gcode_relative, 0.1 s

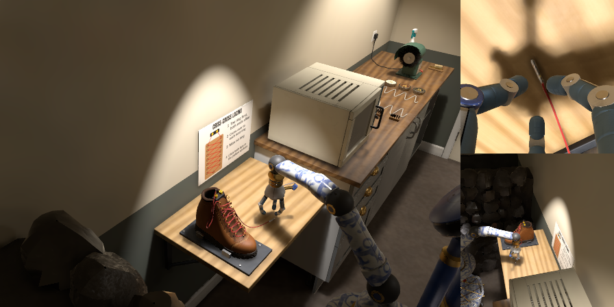R 569 -201 862, -2 -4 -100, -23 97 -3, 37, tips 0 -19 146, 16 10 147, -36 20 147. Base. Camera 128 1117 2038, 38 -75 -54, -88 -48 5

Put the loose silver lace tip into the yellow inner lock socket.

G91 G1 X1.0 Y1.8 Z2.5 A-2.4 B-0.2 C-7.7 S37.0
